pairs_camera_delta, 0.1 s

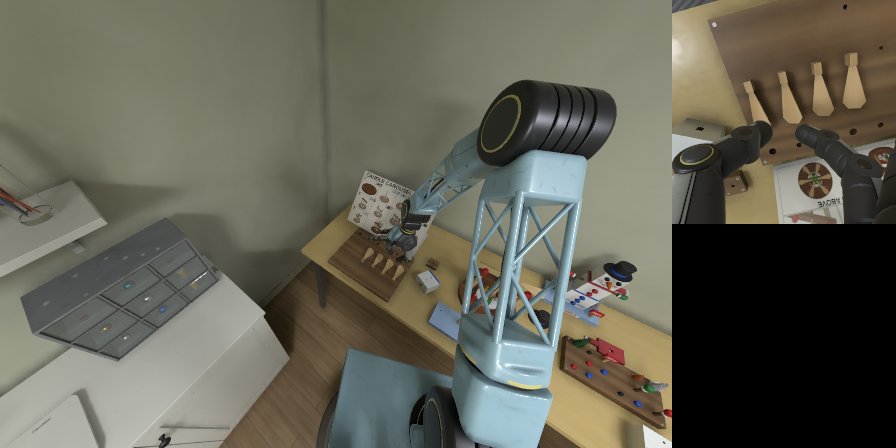R 262 136 991, -6 65 76, -58 -64 51, 24, tips 0 -24 176, 30 122 159, 0 22 178, -30 125 157. Base. Camera 1758, 0 -68 -73

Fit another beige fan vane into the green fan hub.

position x=-56 y=-4 z=+32 rotation rx=-0.3 ry=-6.8 rz=-7.4 grip=+1 thumb thumb_x=+0 thumb_y=+0 thumb_z=+0 index index_x=+0 index_y=+4 index_z=-4 middle middle_x=+0 middle_y=+1 middle_z=+0 ring ring_x=+0 ring_y=+0 ring_z=+0 | base forward=+0 left=+0 turn_left=+0.0
